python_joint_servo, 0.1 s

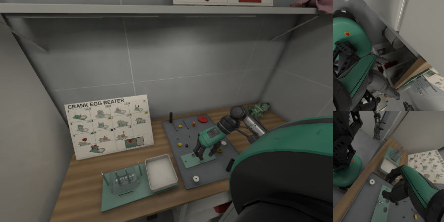R joints -28 39 36 116 85 -94 -73, 269 -383 1014, 1 0 -100, 34 94 0, 30, tips 15 24 124, 24 69 125, 6 69 125, -10 40 66, -22 39 60. L joints -24 19 12 78 96 -72 61, 275 231 834, 37 -91 18, -12 15 98, 96, tips 15 12 123, 21 -106 124, 4 -106 125, -13 -107 122, -28 -104 102. Torso joints 426. Base. Head -34 36. Camera 74 -49 1501, 67 -45 -59, -56 -83 0
right.servo_j([-0.494, 0.681, 0.622, 2.017, 1.476, -1.633, -1.268])
right.gripper.move(0.030)
right.move_thumb(0.015, 0.024, 0.124)
right.move_index(0.024, 0.069, 0.125)
right.move_middle(0.006, 0.069, 0.125)
right.move_ring(-0.010, 0.040, 0.066)
right.move_little(-0.022, 0.039, 0.060)
left.servo_j([-0.419, 0.335, 0.214, 1.362, 1.671, -1.256, 1.062])
left.gripper.move(0.096)
left.move_thumb(0.015, 0.012, 0.123)
left.move_index(0.021, -0.106, 0.124)
left.move_middle(0.004, -0.106, 0.125)
left.move_ring(-0.013, -0.107, 0.122)
left.move_little(-0.028, -0.104, 0.102)
torso.move(0.426)
base.move(0.000, 0.000, 0.000)
head.move(-0.592, 0.630)

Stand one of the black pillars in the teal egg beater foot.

right.servo_j([-0.529, 0.720, 0.697, 1.883, 1.533, -1.721, -1.472])
right.move_thumb(0.015, 0.025, 0.124)
right.move_ring(-0.010, 0.040, 0.065)
